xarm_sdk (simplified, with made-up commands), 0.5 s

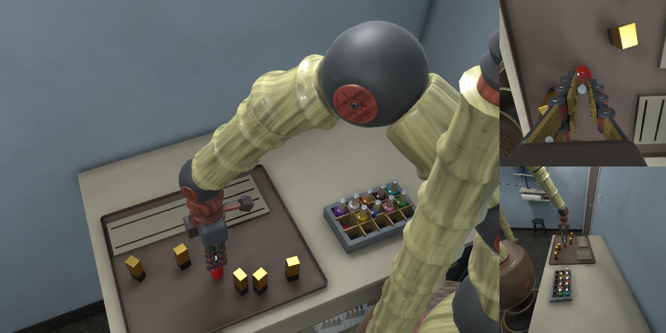R 288 446 94, 0 1 -100, 93 36 1, 13. Base. Camera -234 344 1011, 65 2 -76, -1 -100 -3
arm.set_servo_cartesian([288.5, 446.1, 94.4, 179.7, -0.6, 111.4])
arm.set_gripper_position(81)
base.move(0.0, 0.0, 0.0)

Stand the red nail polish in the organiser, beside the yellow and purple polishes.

arm.set_servo_cartesian([311.8, 378.9, 146.2, 179.7, -0.5, 111.4])
arm.set_gripper_position(19)
